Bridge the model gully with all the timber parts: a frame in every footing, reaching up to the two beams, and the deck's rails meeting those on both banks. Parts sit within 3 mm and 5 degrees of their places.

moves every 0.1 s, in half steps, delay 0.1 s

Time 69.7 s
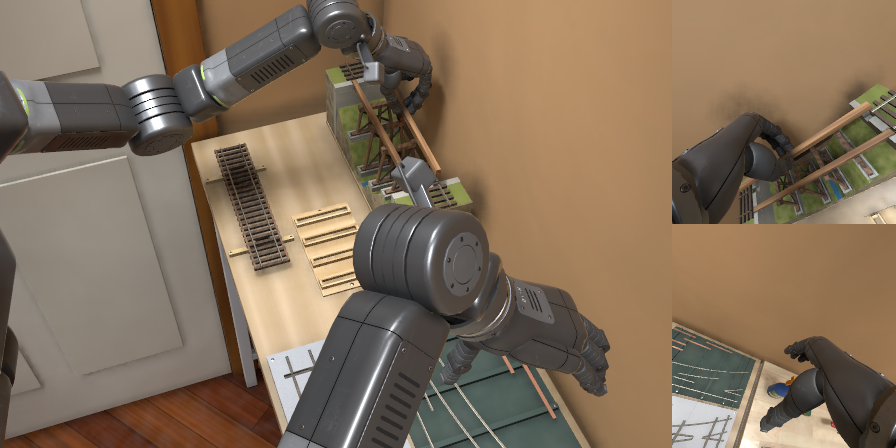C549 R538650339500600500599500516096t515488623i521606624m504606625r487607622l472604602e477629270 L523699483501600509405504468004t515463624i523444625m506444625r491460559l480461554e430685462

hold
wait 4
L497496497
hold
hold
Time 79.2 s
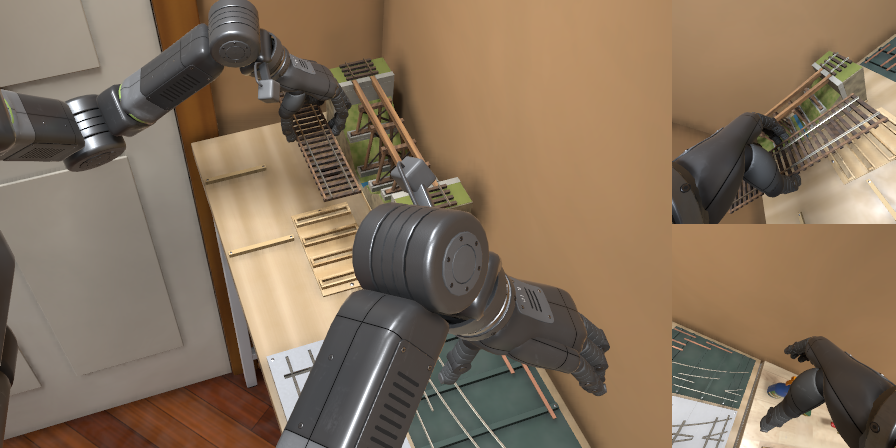C549 R537650339500600500599500516096t515488623i521606624m504606625r487607622l472604602e477629270 L490701474498600502405499468054t515489624i523420625m507421625r490458556l478458551e403697467

L578466520
L578470518503500499500
L574478517
L571486516
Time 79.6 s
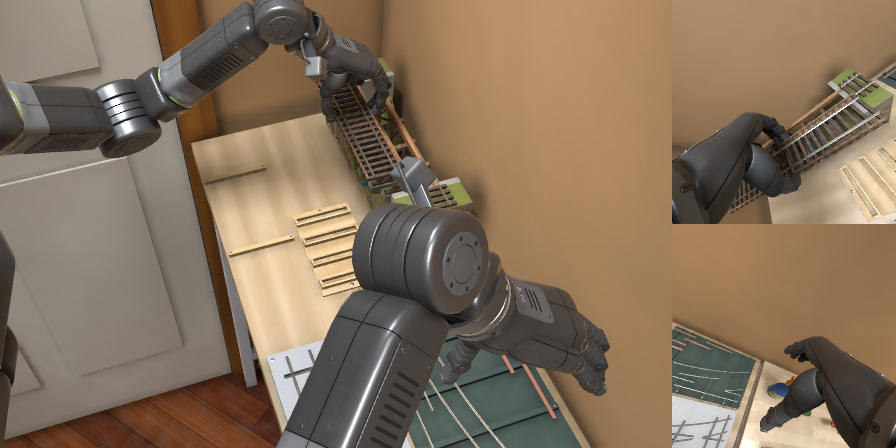C549 R537650339500600500599500516096t515488623i521606624m504606625r487607622l472604602e477629270 L505695478498600503405499468054t515489624i523420625m507421625r490458556l478458551e418690467

L561502515
L547520510502500501500
L529532508
L514536503
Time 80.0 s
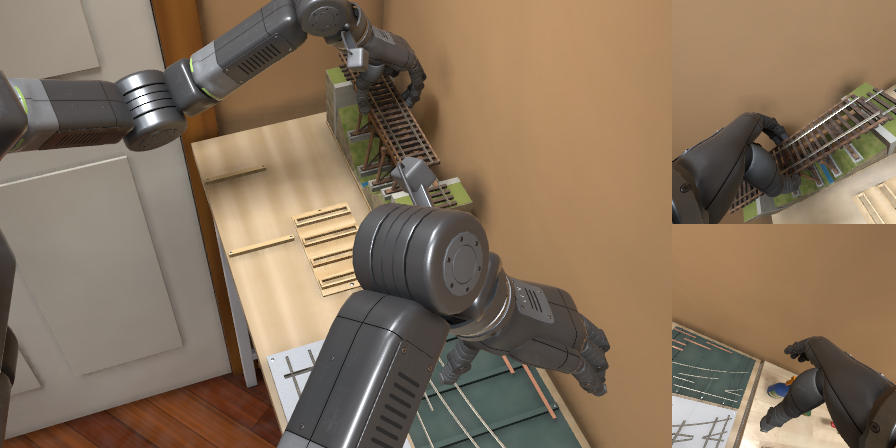C549 R537650339500600500599500516096t515488623i521606624m504606625r487607622l472604602e477629270 L518696482498600504405499468054t515489624i523420625m507421625r490458556l478458551e428684464

L502528501
hold
hold
hold
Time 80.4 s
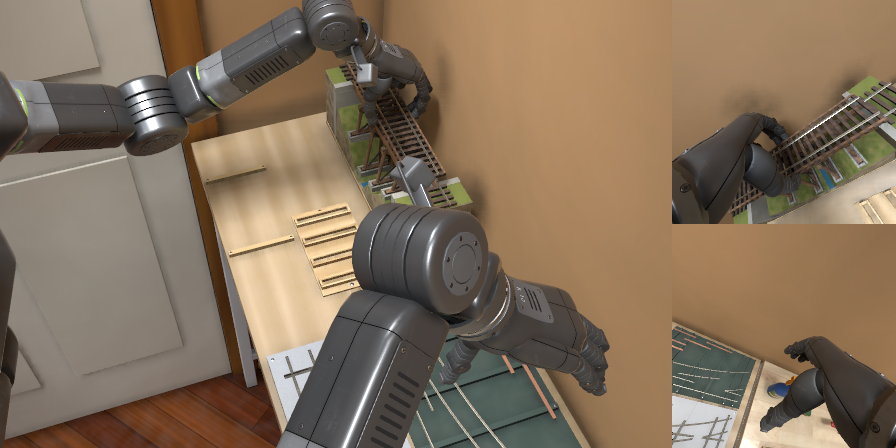C549 R537650339500600500599500516096t515488623i521606624m504606625r487607622l472604602e477629270 L520701482497600504405499468054t515489624i523420625m507421625r490458556l478458551e428686463

hold
L499500497501500498500
L499504497
L499508497503500499500
L499510497
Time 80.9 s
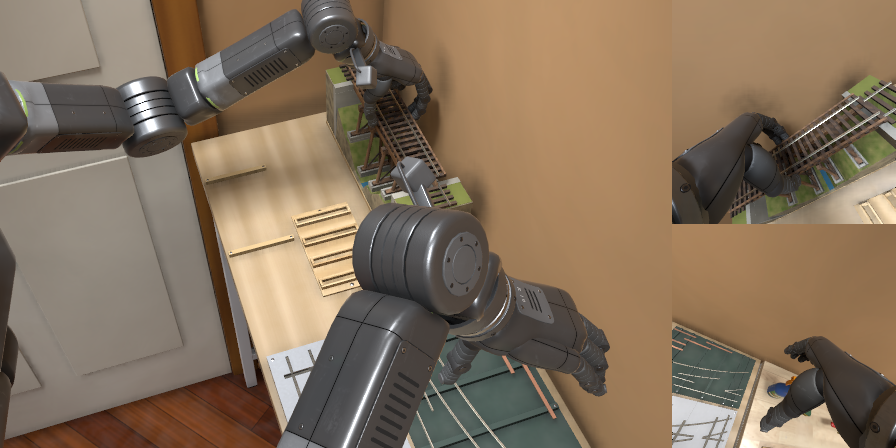C549 R537650339500600500599500516096t515488623i521606624m504606625r487607622l472604602e477629270 L520702482498600504405500468054t515489624i523420625m507421625r490458556l478458551e427686463

L499510496
L499508497
L499504496
L499502496
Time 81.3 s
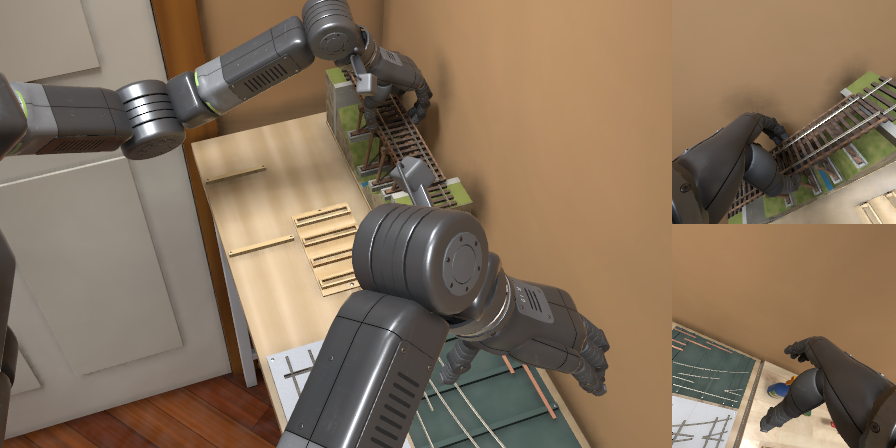C549 R537650339500600500599500516096t515488623i521606624m504606625r487607622l472604602e477629270 L520704482498600505405500468054t515489624i523420625m507421625r490458556l478458551e427687463

L500502494
L500502494
L498502495498502499500
L497502497496502499500
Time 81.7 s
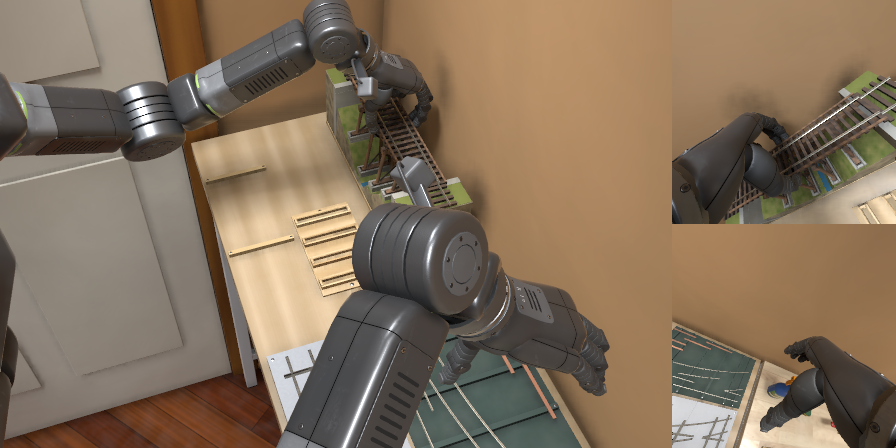C549 R537650339500600500599500516096t515488623i521606624m504606625r487607622l472604602e477629270 L520705481498600505405500468054t515489624i523420625m507421625r490458556l478458551e427688462

L498504499494500498500
L498506499494500498500
L497506501495500496500
L497504501
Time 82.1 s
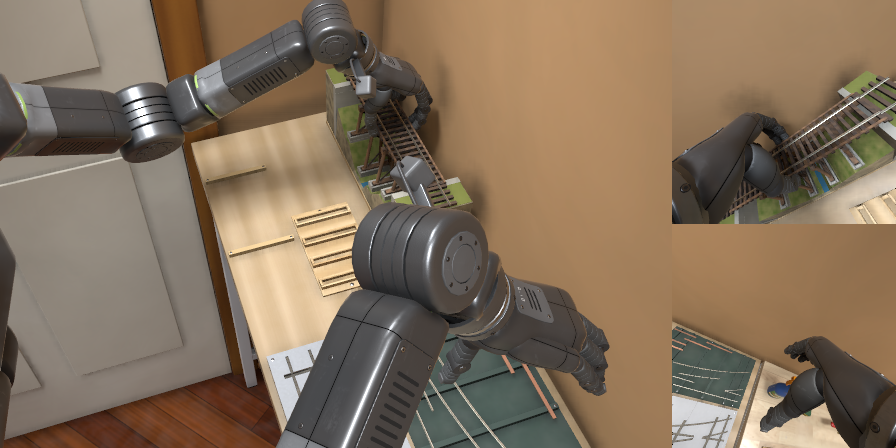C549 R537650339500600500599500516096t515488623i521606624m504606625r487607622l472604602e477629270 L520707481499600502405500468054t515489624i523420625m507421625r490458556l478458551e426688462

L497500501498500499500
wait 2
L499496497t499489500i501505500m499507499
Lt500495500i500502500m500503500
Lt501500500i499500500m500499500
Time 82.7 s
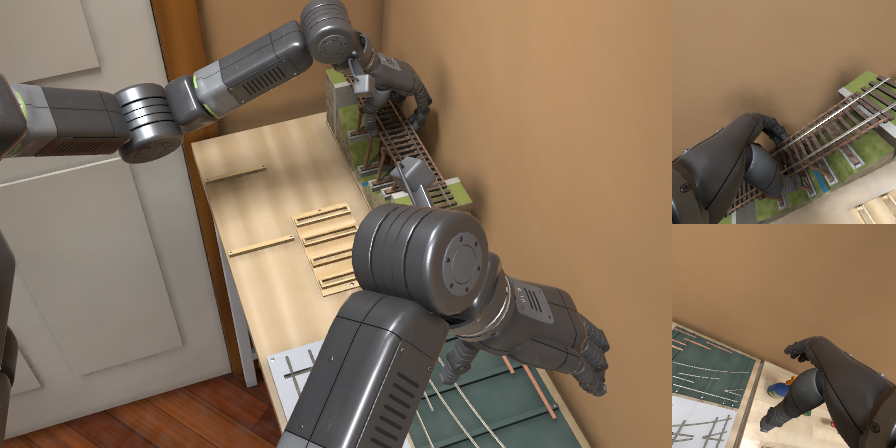C549 R537650339500600500599500516096t515488623i521606624m504606625r487607622l472604602e477629270 L520707482500600500405500468054t514490624i524421626m506421626r490458556l478458551e426689462

L496494499t500501500i499498500
L496480499t500501500i500498500m500498500
L496464499t500502500i500497500m500498500
L491450495t500503500i500495500m500496500
L481450493t500508500i500490500m500490500r500502503l500501501
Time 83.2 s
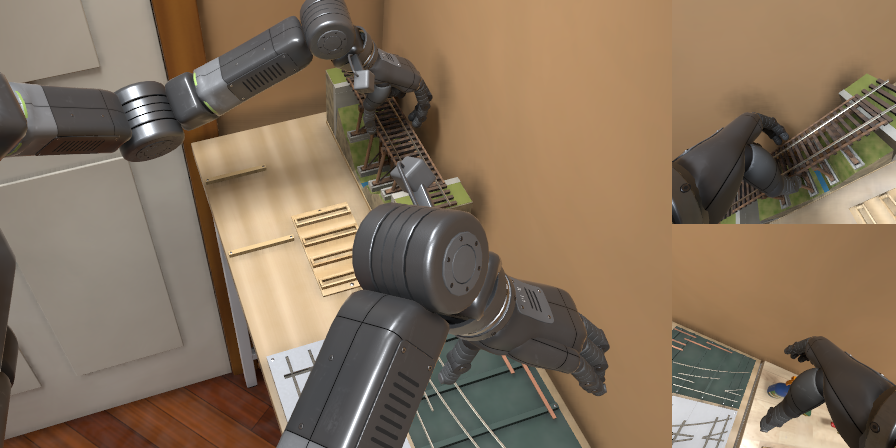C549 R537650339500600500599500516096t515488623i521606624m504606625r487607622l472604602e477629270 L520704482500600500405500468058t515492624i523418626m507419626r490458556l478458551e426688463

L464456488t500509500i500489500m500488500r500502506l500502505
L449464482t500506500l500501504
L436474478l501501506
L432480477r500500502
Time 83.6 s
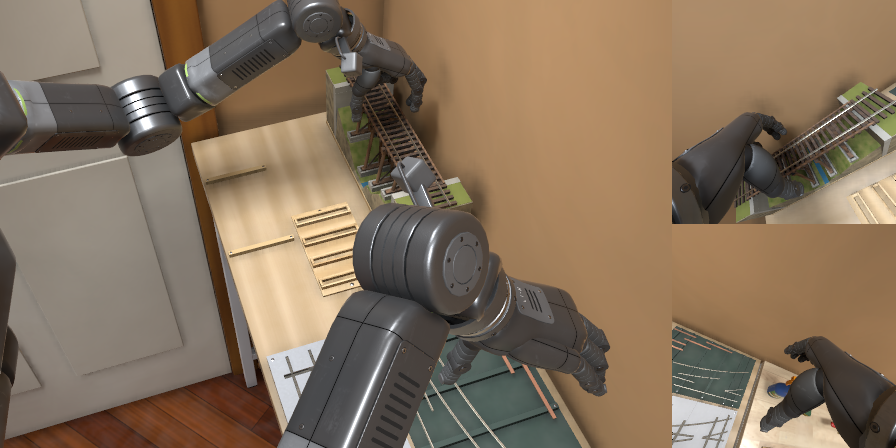C549 R537650339500600500599500516096t515488623i521606624m504606625r487607622l472604602e477629270 L514696480500600501405501468079t515500624i523406626m507407626r490460561l478460554e424687465

L428484475i501500500r500500502l501501504
L427488473r500500502
L424488474r500500502
L422488473r500500502
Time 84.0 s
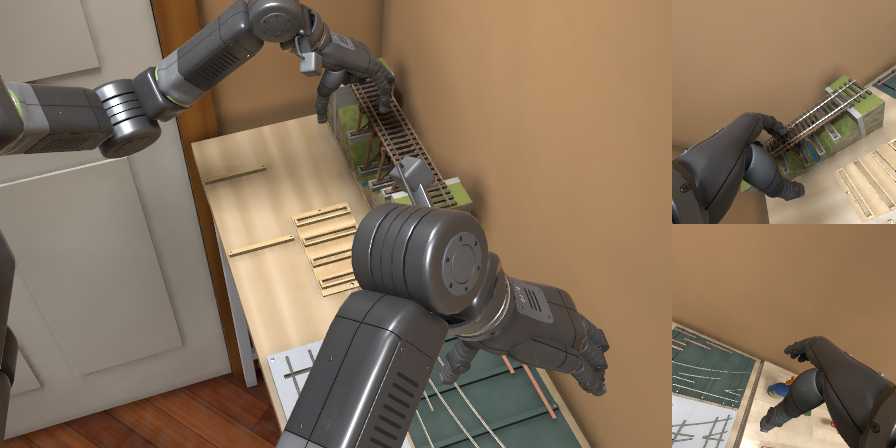C549 R537650339500600500599500516096t515488623i521606624m504606625r487607622l472604602e477629270 L501693475501600501405501468080t515501624i524406626m507406626r490460564l479461559e415691467

L419484472
L421482473
L431478474e457502515
L446478479e462488523
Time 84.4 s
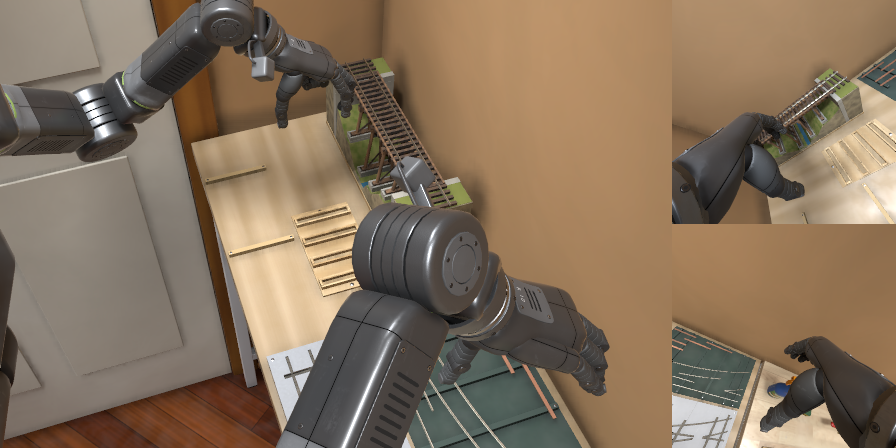C549 R537650339500600500599500516096t515488623i521606624m504606625r487607622l472604602e477629270 L486691470501600501405501468080t515501624i524406626m507406626r490460566l479461560e405694469

L467490486e470488519
L481504493
L492508497
hold
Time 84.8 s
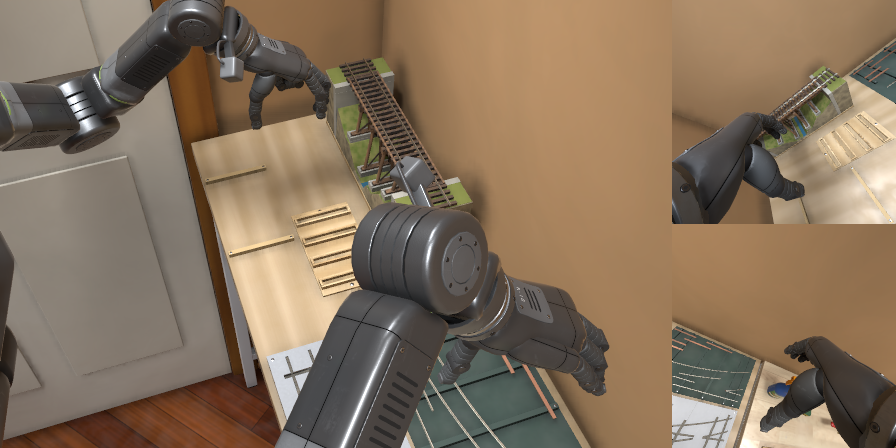C549 R537650339500600500599500516096t515488623i521606624m504606625r487607622l472604602e477629270 L479689467500600501405500468080t515501624i524406626m507406626r490460566l479461560e399693472

L499498497
hold
hold
hold
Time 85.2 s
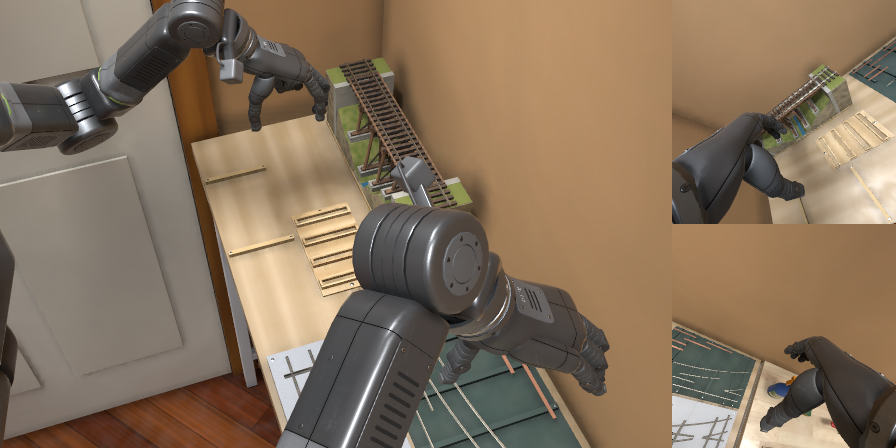C549 R537650339500600500599500516096t515488623i521606624m504606625r487607622l472604602e477629270 L479690467500600500405500468080t515501624i524406626m507406626r490460566l479461560e398693472

hold
hold
hold
hold
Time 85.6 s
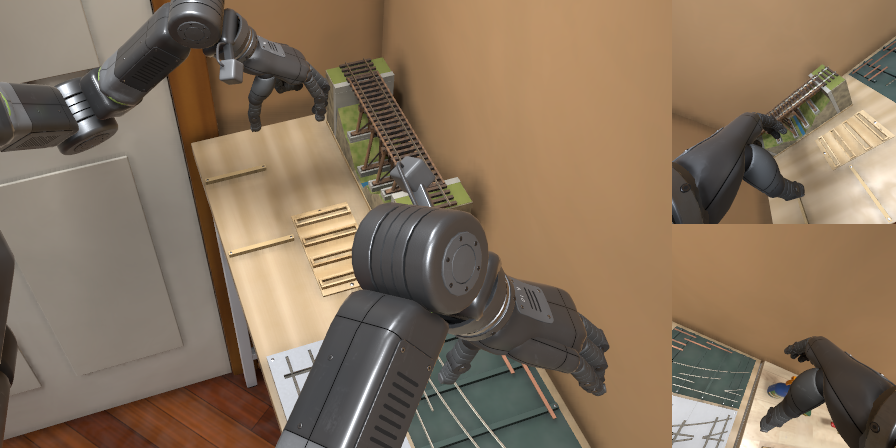C549 R537650339500600500599500516096t515488623i521606624m504606625r487607622l472604602e477629270 L479690467500600500405500468080t515501624i524406626m507406626r490460566l479461560e398693472

done
